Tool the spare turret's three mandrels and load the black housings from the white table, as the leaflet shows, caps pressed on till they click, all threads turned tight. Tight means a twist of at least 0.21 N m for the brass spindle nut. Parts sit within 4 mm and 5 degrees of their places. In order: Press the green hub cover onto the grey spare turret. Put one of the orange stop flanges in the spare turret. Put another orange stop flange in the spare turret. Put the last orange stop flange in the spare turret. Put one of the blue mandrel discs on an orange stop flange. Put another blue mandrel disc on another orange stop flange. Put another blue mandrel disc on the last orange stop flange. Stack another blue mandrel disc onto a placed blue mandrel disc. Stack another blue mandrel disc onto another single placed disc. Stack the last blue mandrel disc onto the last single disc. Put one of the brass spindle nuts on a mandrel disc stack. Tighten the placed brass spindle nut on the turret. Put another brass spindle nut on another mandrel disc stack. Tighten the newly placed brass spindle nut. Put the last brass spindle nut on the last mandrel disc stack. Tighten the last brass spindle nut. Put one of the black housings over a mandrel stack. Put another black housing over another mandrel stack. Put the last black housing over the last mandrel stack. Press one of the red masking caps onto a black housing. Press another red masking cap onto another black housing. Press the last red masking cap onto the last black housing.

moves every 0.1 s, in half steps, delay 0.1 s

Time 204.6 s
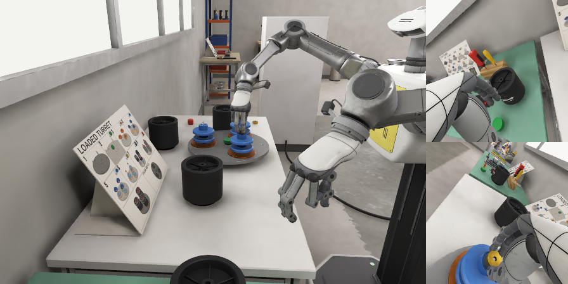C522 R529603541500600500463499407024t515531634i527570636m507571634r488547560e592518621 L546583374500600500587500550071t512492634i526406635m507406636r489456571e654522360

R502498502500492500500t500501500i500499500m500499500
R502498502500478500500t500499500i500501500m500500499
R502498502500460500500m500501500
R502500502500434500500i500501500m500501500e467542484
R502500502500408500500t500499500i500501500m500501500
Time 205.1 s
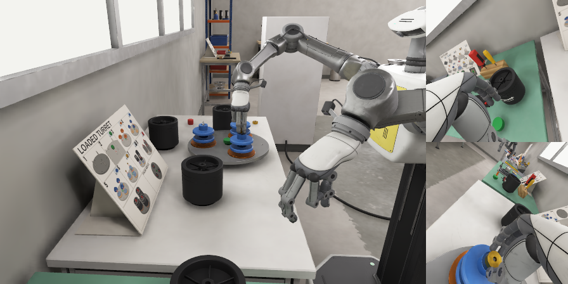C522 R529603541500600500492500400028t515529634i527572636m507573635r488547560e588524620 L546583374500600500587500550071t512492634i526406635m507406636r489456571e654522360

R502500502500394500500t500498500i500503500m500502500
R502500502500388500500
R502500502502386500500i500501500
R502498502502386500500i500501500r500499501
R502496500504386500500r500498505e449514389
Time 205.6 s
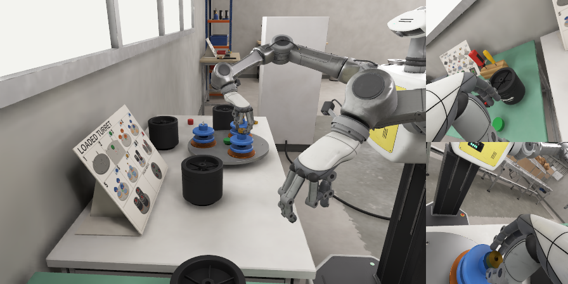C522 R529603541499600498580500439032t515527634i527575636m507575635r488547560e574534603 L546583374500600500587500550071t512492634i526406635m507406636r489456571e654522360

R502498500504386500500
R500498500504386500500i499500500r501498506
R502498502504388500500r501499505
R502498502504386502500r500499505e492470426
R502498502504386502500t500499500
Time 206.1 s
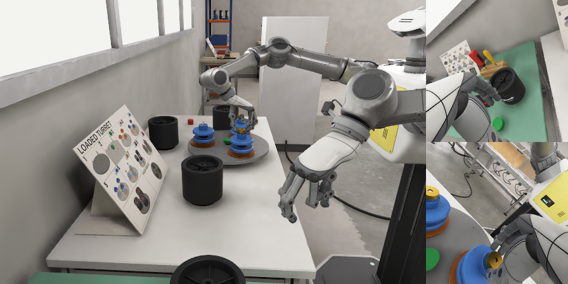C522 R529603541500600498593501537032t515527634i526575636m507575635r489544569e568532582 L546583374500600500587500550071t512492634i526406635m507406636r489456571e654522360

R502496500504386502500r500500502
R502498502504386502500
R500498502502386504500
R500498502502384504500
R502496502502386504500e525448519
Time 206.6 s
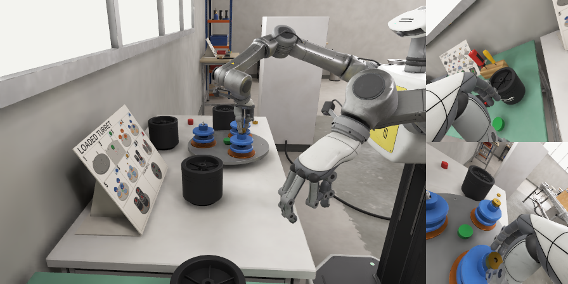C522 R529604541501600499516501599033t514526634i526575636m507575635r489544571e571520579 L546583374500600500587500550071t512492634i526406635m507406636r489456571e654522360

R502496500500386502500
R502496500500386502500
R502496502500386502500
R502496502498386502500e538478580
R502496502498386502500
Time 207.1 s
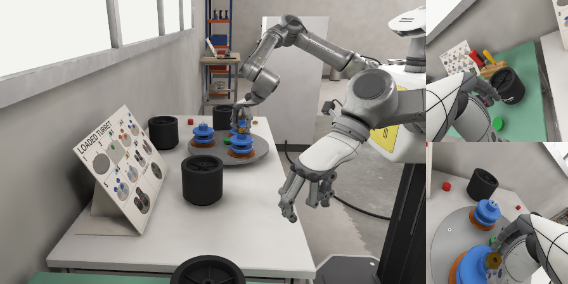C522 R529603541501600500424501565033t514526634i526575636m507575635r489544571e580511594 L546583374500600500587500550071t512492634i526406635m507406636r489456571e654522360

R504496502498386502500
R504498502498386502500t500501500
R504498502496398502500e542524590
R504498502496418502500
R502496500496448502500
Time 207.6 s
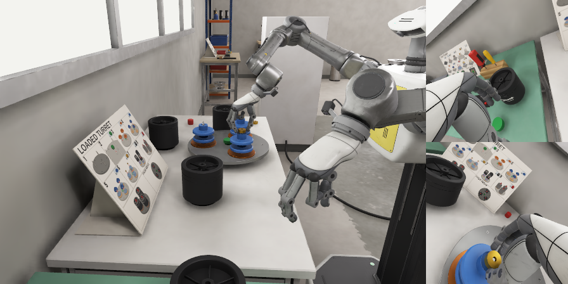C522 R529603541501600501402501478033t515526634i526575636m507575635r489544571e590515616 L546583374500600500587500550071t512492634i526406635m507406636r489456571e654522360

R502498500496476502500
hold
hold
hold
R502498502498506500500t501503500i500495499m500497500
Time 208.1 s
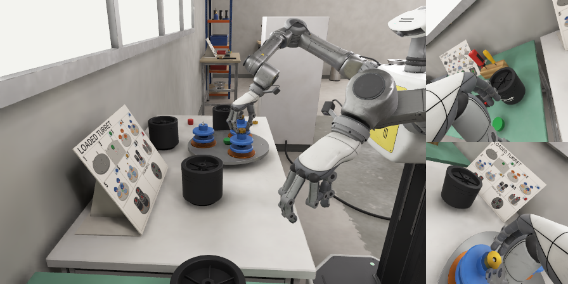C522 R529603540500600500405500468033t515526634i526575636m507575635r489544571e591516619 L546583374500600500587500550071t512492634i526406635m507406636r489456571e654522360

R502498502498512500500t501505500i500494499m500496500
R502498502500512500500i500494500m500496500
R502498500500512500500t500501500i500501500m500501500
R502498500500512500500t501514496i499495498m500496498r500500499
R502498502500516500500t503527491i498489496m499490496r500500497
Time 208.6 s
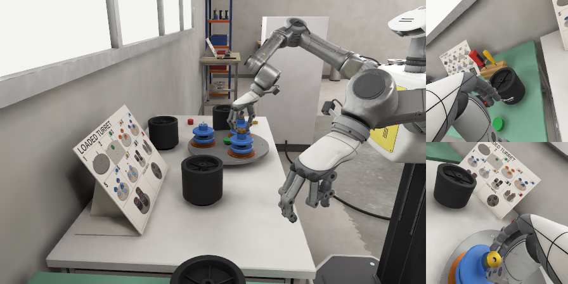C522 R529603540500600499402500478026t515529634i526571635m507571634r489544571e590515617 L546583374500600500587500550071t512492634i526406635m507406636r489456571e654522360

R502498502500532500500t503531489i498486496m499487495
R502498500500552500500t503529490m500489496r500500497e478480451
R500498500502576500500t503529490i498485496m500489496r500500497
R500498500502598500500t502527490i498486496r500500497
R500498500502610500500t502525492i498488497m500491497r500500497
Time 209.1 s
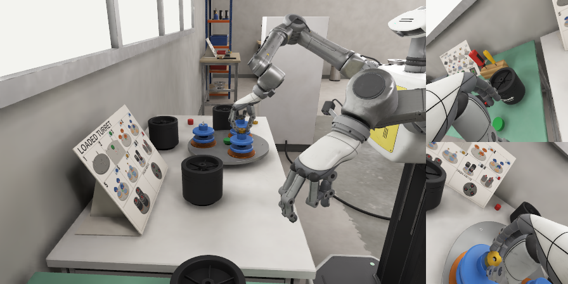C522 R529603541500600499405501532023t515530634i526570635m506569634r489544566e584511604 L546583374500600500587500550071t512492634i526406635m507406636r489456571e654522359

R498498502502612500500t502523493i498490497m500492498r500501497e455502398
R498498502502612500500t501521494i498491498m500493498r500501497
R500498502502612500500t501519495i498493498m500495498r500501497
R500500504502612500500t501517495i499494498m500496498r500501498
R500500504500612498500t501515496i499495498m500497498e469540440
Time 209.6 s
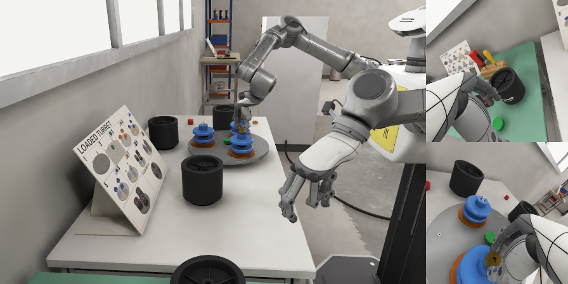C522 R529603541500600499476501597024t515529634i526569635m507569634r489545561e574515583 L546583374500600500587500550071t512492634i526406635m507406636r489456571e654522359

R500500504500612498500t501514497m500497499r500501499
R500498504500612500500t501515496
R500500504500612500500t501518495i499493498m500494498e479540473
R500500506500612500500t501518495
R500498506500612500500t501519495i499491498m500493498e486540505
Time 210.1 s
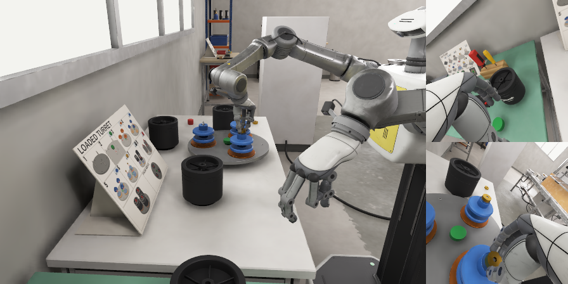C522 R529603540499600500569500572024t515530634i526570635m507570634r489546560e569525576 L546583374500600500587500550071t512492634i526406635m507406636r489456571e654522360

R500498506498612500500t501519495m500492498
R502500508498612500500t501519494
R502500508498612500500t501517495
R502500506498612500500t501516495i498492498m499493497
R502500506498612500500t500515496
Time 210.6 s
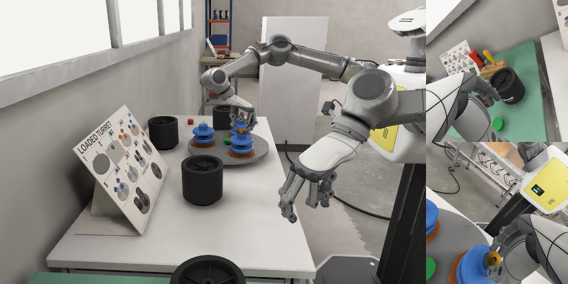C522 R529603540499600501598501480024t515530634i526570635m507570635r489546560e569532589 L546583374500600500587500550071t512492634i526406635m507406636r489456571e654521360

R504500506498612500500t500514496i498493498m500494498
R504498506496612500500t500515496
R504498506496612500500t500515496i499492498
R504500506498614500500t500516496
R504500504498614502500t500516496e561460571
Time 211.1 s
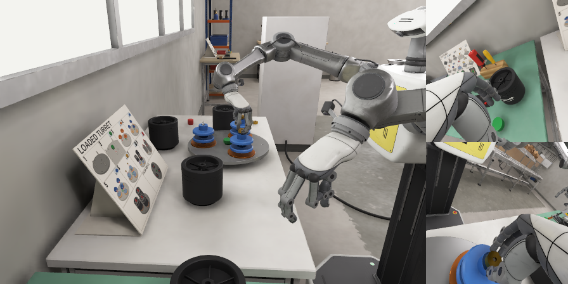C522 R529603540500600501536501407024t515530634i526570635m507570635r489546560e581529612 L546583374500600500587500550071t512492634i526406635m507406636r489456571e654521360

R504498504498608502500t500515496
R504498504496590502500t500515496
R504498504496568502500t500514496
R504498502498538502500t500514496
Rt500514496
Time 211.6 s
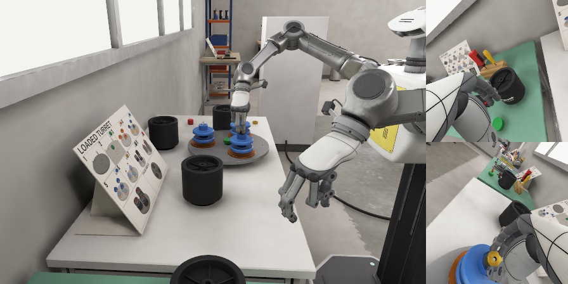C522 R529603541500600500467500405024t515530634i526570635m507570635r489546560e591518620 L546583374500600500587500550071t512492634i526406635m507406636r489456571e654522360

Rt500514496
Rt500514496
Rt500510497i499494498m500495498
R504498502500496500500t500503499i500498499m500498499
R504498502500488500500t500499500i500501500m500501500
R504500502500468500500
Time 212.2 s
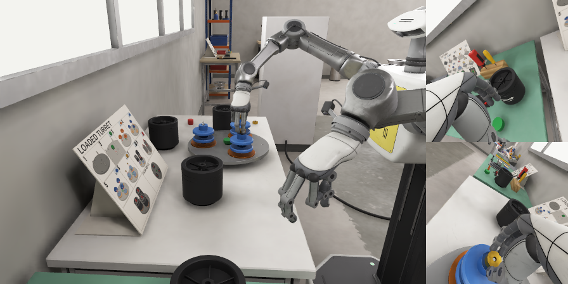C522 R529603540500600500470500405026t515529634i526571635m507571635r489546560e591518620 L546583374500600500587500550071t512492634i526406635m507406636r489456571e654522360

R502500504500448500500i500501500m500501500
R502500504500422500500t500499500i500501500m500501500
R500500504500400500500t500497500i500503500m500502500
R500500502500390500500i500503500m500502500e435542427
R502498500502388498500i500502500
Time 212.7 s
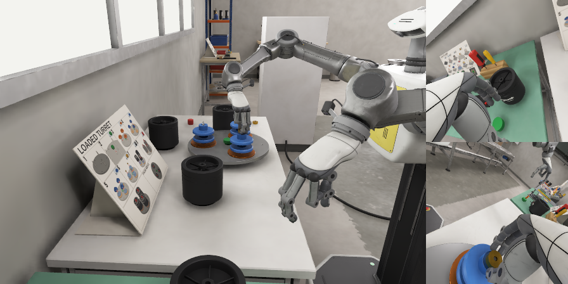C522 R529604541499600499542499409032t515526634i526575636m507575636r489546560e581530612 L546583374500600500587500550071t512492634i526406635m507406636r489456571e654522360

R502498500502388500500m500501499
R502498500502388500500m500500499r500499502
R502498502504388500500r500499505
R502498502504388500500i499500500m500500501r500497507
R502500500504386500500r500498507e478490407
